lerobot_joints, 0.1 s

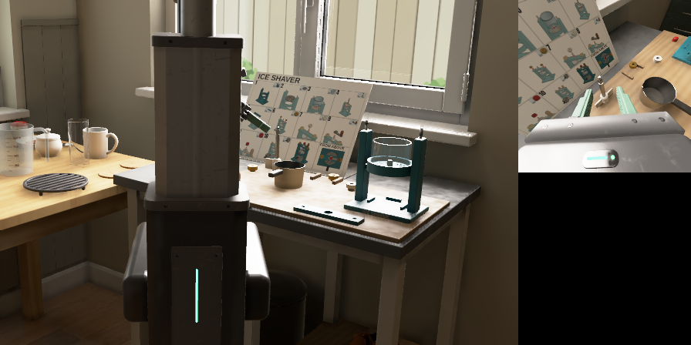R joints -2 48 89 -68 61 -49, 631 -182 151, 13 -81 -58, -99 -14 -2, 44. Torso joints 433. Base. Camera -1136 -4 505, 96 -9 -27, -9 -100 3
{"j1.pos": -2.3, "j2.pos": 48.3, "j3.pos": 88.7, "j4.pos": -68.2, "j5.pos": 60.9, "j6.pos": -49.2, "grip.pos": 40, "t1.pos": 433.1, "forward.pos": 0.0, "left.pos": 0.0, "turn_left.pos": 0.0}

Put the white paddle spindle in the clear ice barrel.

{"j1.pos": -1.7, "j2.pos": 51.4, "j3.pos": 87.3, "j4.pos": -70.3, "j5.pos": 60.5, "j6.pos": -48.8, "grip.pos": 40, "t1.pos": 433.1, "forward.pos": 0.0, "left.pos": 0.0, "turn_left.pos": 0.0}
